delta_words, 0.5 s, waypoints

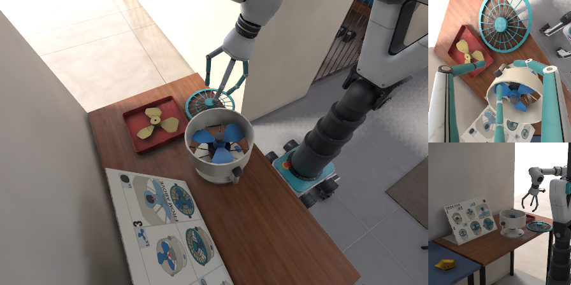R 3 452 486, -35 94 -3, 70 24 -67, 74, tips 0 -43 199, 38 21 199, -38 22 199. Camera 1414, -1 84 54, 100 2 0

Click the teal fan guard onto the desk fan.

R left 2 down 63 away 104 tipaway 0 open 1t500500500i500500500m501500500
